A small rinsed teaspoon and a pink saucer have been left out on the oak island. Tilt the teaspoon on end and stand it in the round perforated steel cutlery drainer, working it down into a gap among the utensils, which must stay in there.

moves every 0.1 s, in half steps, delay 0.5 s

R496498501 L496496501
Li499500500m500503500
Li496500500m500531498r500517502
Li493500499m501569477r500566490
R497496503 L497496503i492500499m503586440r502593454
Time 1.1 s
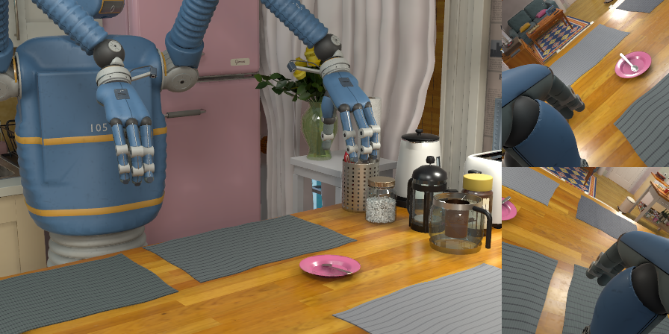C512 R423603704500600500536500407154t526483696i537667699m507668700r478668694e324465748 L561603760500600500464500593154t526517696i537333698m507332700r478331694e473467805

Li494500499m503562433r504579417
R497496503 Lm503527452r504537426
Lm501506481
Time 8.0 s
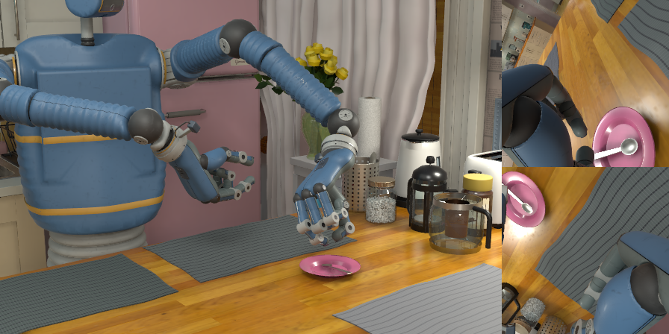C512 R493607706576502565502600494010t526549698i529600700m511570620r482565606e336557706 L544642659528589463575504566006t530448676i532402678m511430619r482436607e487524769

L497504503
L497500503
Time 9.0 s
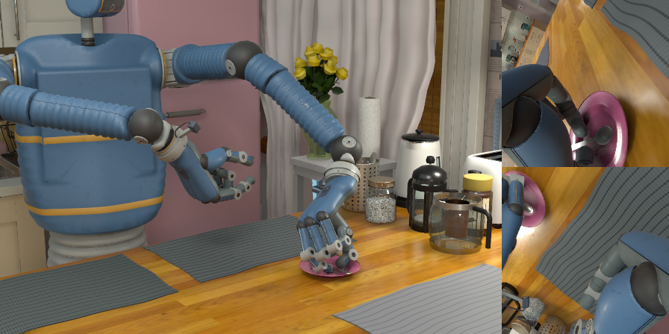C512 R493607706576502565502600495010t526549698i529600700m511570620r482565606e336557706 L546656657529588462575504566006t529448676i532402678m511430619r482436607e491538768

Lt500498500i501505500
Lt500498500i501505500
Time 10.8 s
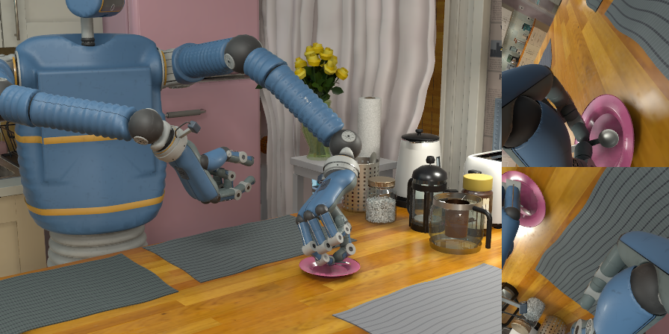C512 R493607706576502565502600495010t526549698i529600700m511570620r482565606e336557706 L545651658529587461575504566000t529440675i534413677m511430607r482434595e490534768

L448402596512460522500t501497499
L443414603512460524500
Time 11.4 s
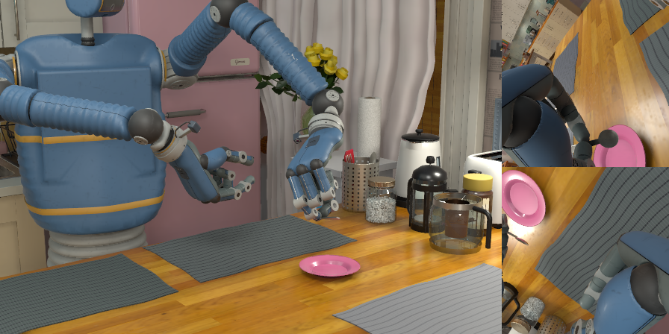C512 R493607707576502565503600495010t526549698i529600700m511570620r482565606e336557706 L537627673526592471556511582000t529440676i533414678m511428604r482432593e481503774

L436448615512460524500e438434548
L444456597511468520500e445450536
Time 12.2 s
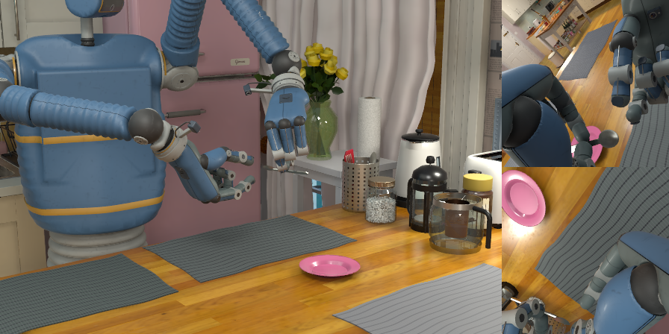C512 R493607707576501565503600495010t526549698i529600700m511570620r482565606e337557706 L517606709512598486512512598000t529440676i533414678m511428604r482432593e458468794

L495496503m500501503r500501503
R495492505497502503500 Lm500501504
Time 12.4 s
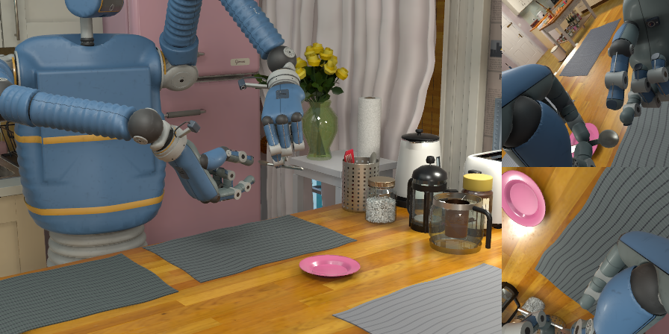C512 R493607706576502565503600495010t526549698i529600700m511570620r482565606e337557706 L515605712510599488508511599000t529440676i533414678m511428604r482432593e455466797

R494484508491504506500 Lm500500503r500501503
R495472514485508514500
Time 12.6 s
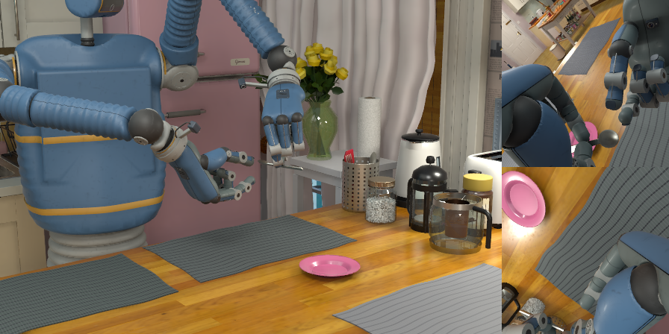C512 R493607706576502565502600495010t526549698i529600700m511570620r482565606e337557706 L515605713509599489508510599000t529440676i533414678m511428604r482432593e454465797

R495460522477512522500
R500456531472516530500
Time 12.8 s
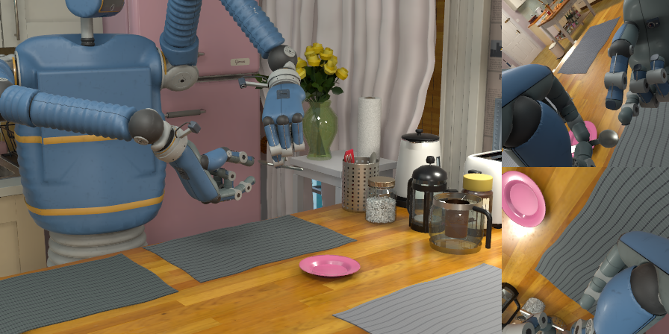C512 R493607706576502565502600495010t526549698i529600700m511570620r482565606e337557706 L515605713508599490508510599000t529440676i533414678m511429605r482432593e454465797

R507456537469516532500
R516466539467518535500
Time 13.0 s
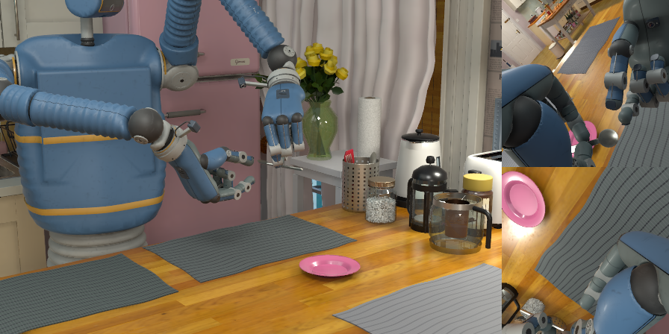C512 R493607707576503565502600494010t526549698i529600700m511570620r482565606e337557706 L515605713509599490508509599000t529440676i533414678m511430607r482433595e454465797

R524478537467518535500
R529492534471516532500
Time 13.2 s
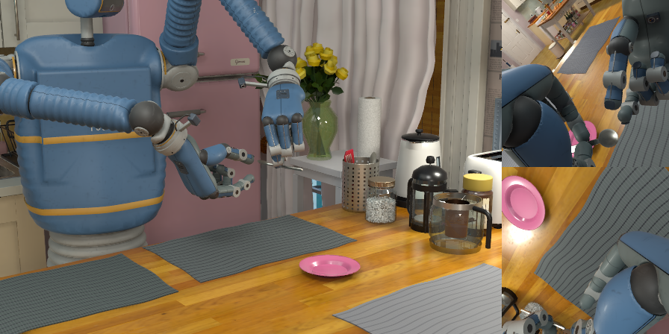C512 R493606707578508562498599490010t526549698i529600700m511570620r482565606e336553705 L515605713508599490508509599000t529440676i533414678m511429608r482434597e454465797

R532504529479512524500
R531510523487506514500 L496496501
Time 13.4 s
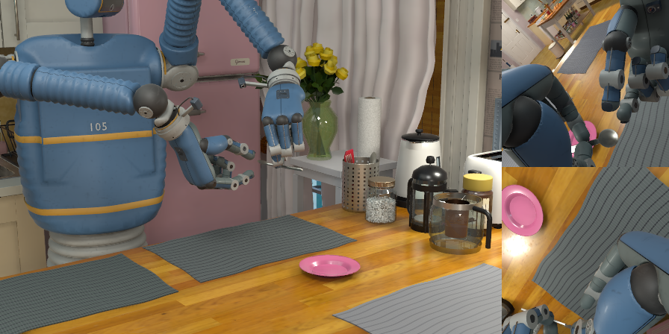C512 R493603709580519557489598482009t526549698i529600700m511570620r482565606e336543706 L515605713508599490508509599000t529440676i533414678m511429608r482434597e454465797

R522510515
R513506509
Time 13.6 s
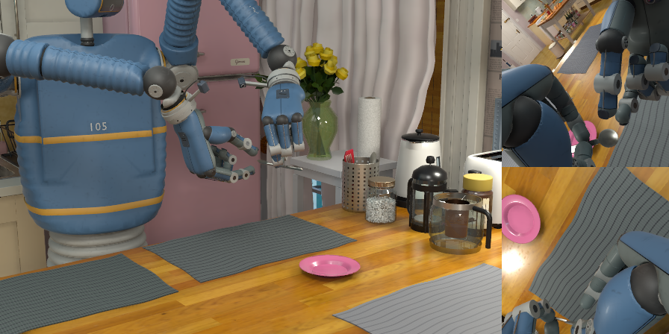C512 R495601712580532551479594474010t526549698i529600700m511570620r482565606e339530709 L515605713508599490508509599000t529440676i533414678m511429608r482434597e454465797

hold
R499496504
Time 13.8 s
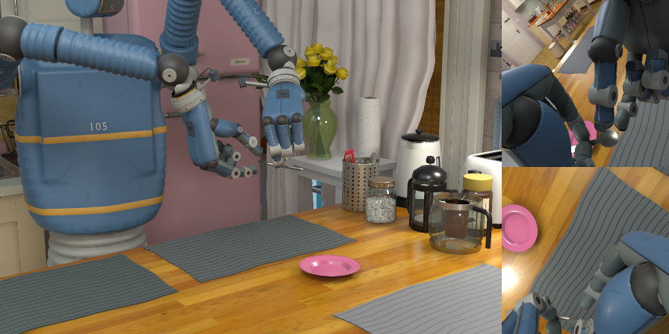C512 R497601715579543544469589468010t526549698i529600700m511570620r482565606e346520715 L515605713508599490508509599000t529440676i533414678m511429608r482434597e454465796

hold
hold
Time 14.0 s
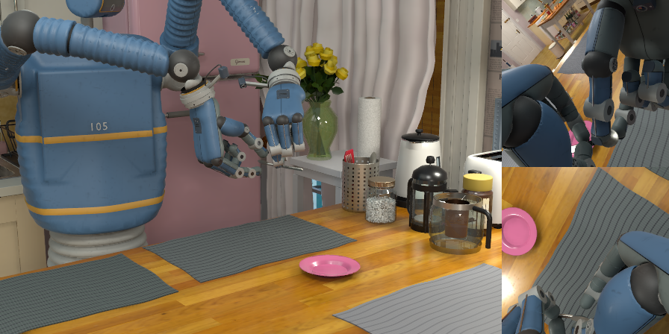C512 R500603716578548541465587465010t526549698i529600700m511570620r482565606e352517719 L515605713508599490508509599000t529440676i533414678m511429608r482434597e454466796

hold
hold
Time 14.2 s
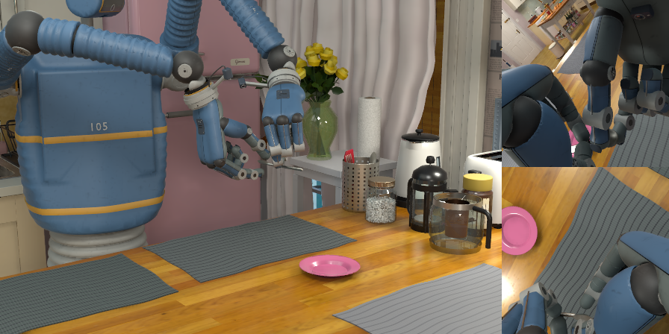C512 R502603717577548541464587465010t526549698i529600700m511570620r482565606e354517720 L515605713508599490508509599000t529440676i533414678m511429608r482434597e454465796

hold
hold
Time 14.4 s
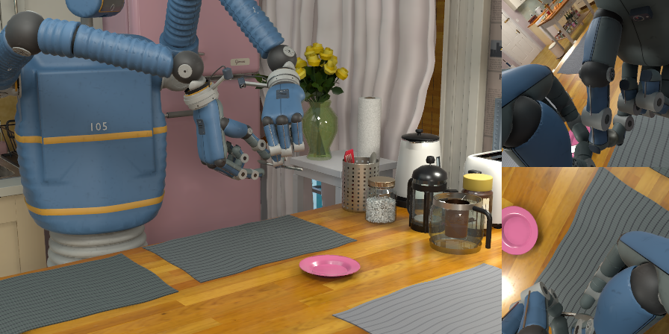C512 R502603717577548541465587465010t526549698i529600700m511570620r482565606e354517720 L515605713509599490508509599000t529440676i533414678m511429608r482434597e454465796

R496498499
hold
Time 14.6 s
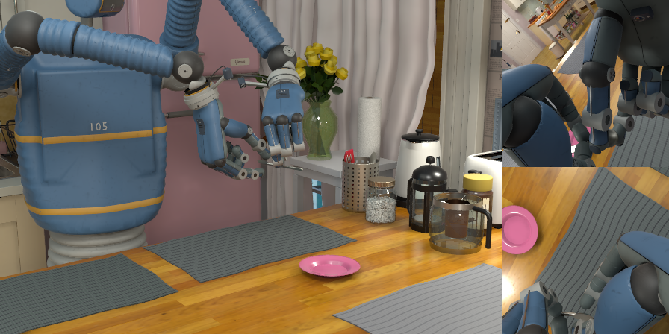C512 R502603717578548541465587465010t526549698i529600700m511570620r482565606e354517720 L515605713509599490508509599000t529440676i533414678m511429608r482434597e454465796

hold
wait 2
Rt500506500i500496501
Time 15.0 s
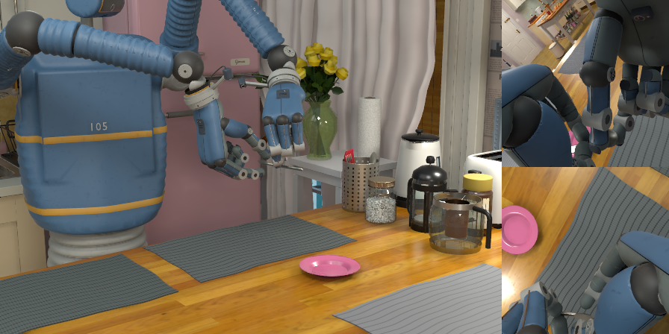C512 R502603717578548541465587465010t526549698i529600700m511570620r482565606e354517720 L515605713508599490508509599000t529440676i533414678m511429608r482434597e454465796

hold
Rt500506500i501495500
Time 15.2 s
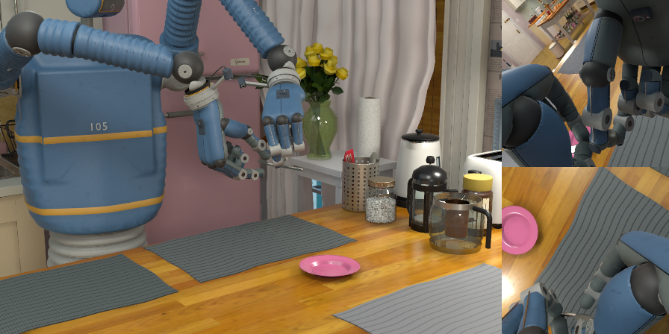C512 R502604717578548541465587465010t526549698i529600700m511570620r482565606e354518720 L515605713508599490508509599000t529440676i533414678m511429608r482434597e454465796

Rt500505500i501492500
Rt500505500
Rt500505500i501493500
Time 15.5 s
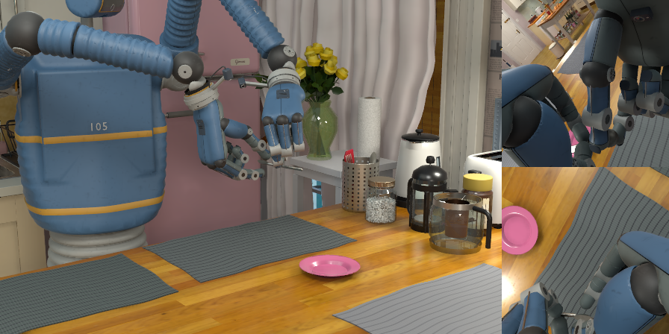C512 R502604717578548541465587465009t526550698i529600700m511570620r482565606e354518720 L515605713508599490508509599000t529440676i533414678m511429608r482434597e454465796

Rt500505499i501493499
Rt500502500
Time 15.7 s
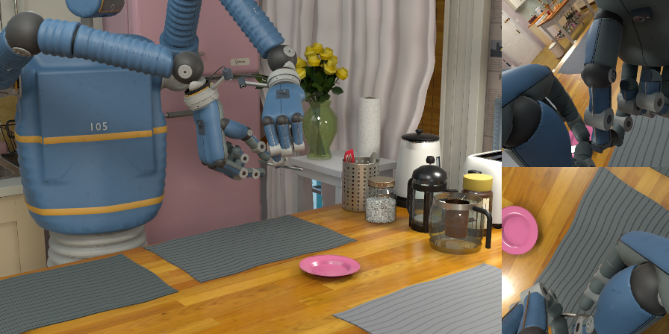C512 R502604717578548541465587465003t526554698i529596701m511570620r482565606e354518720 L515605713508599490508509599000t529440676i533414678m511429608r482434597e454465796

Rt500504498i501495498m500500499r500500499
Rt500508497i501492497m500500495r500500496
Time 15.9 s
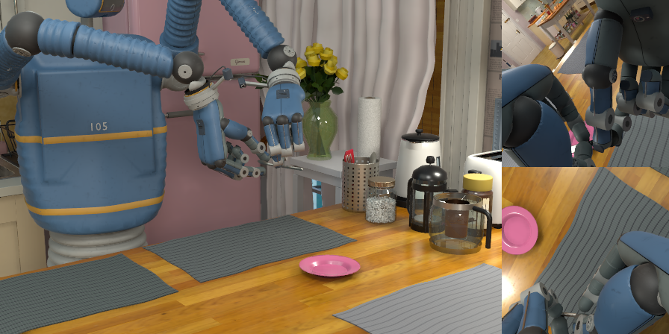C512 R502604717578548541465587465000t527557698i530592701m511570620r482565606e354518720 L515605713508599490508509599000t529440676i533414678m511429608r482434597e454465796

Rt501512496i502489496m500499495r500500495
Rm500499495r500500495
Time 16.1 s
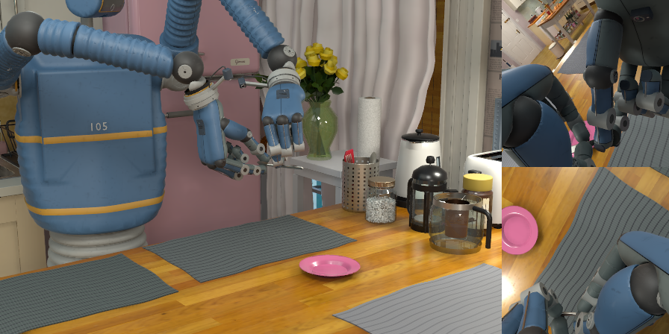C512 R502604717578548541465587465000t527560698i530589701m511570620r482565606e354518720 L515605713509599490508509599000t530440676i533414678m511429608r482434597e454465796

Rt501510497m500500495r500500495
Rm500500495r500501495
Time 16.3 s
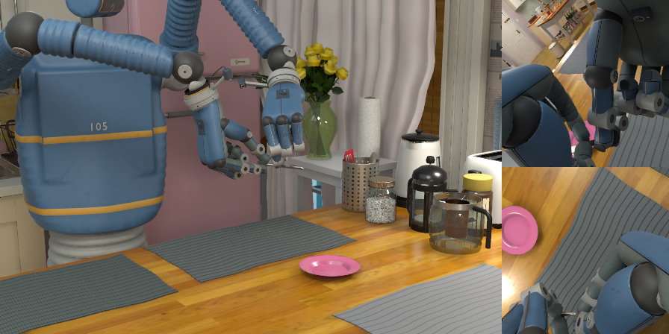C512 R502604717578548541465587465000t527560699i530587701m511570620r482565606e354518720 L515605713509599490508509599000t530440676i533413678m511429608r482434597e454465796

Rm500500495r500501496
Rm500500495r500501496
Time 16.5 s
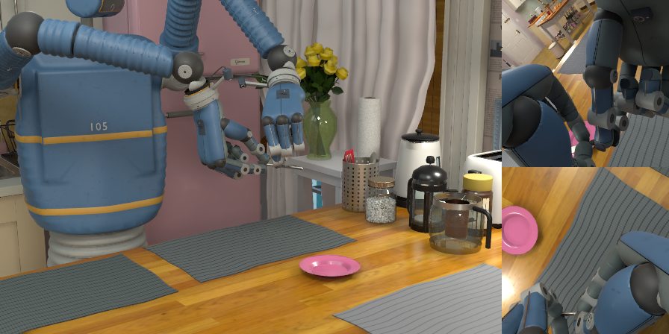C512 R502604717578548541465587465000t527561698i530587700m511570617r482565604e354518720 L515605713508599490508509599000t530440676i533413679m511429608r482434597e454465796

Rm500500495r500501496
Rm500500495r500501496
